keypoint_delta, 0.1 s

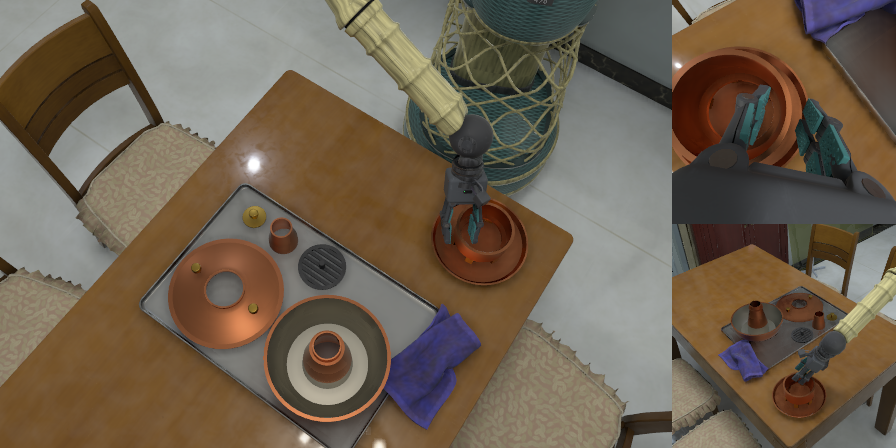R 278 1315 573, 1 85 -53, -100 0 -2, 46. Camera 2181, 0 91 41, 100 0 0

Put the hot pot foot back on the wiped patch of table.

R499501499462501500542500501
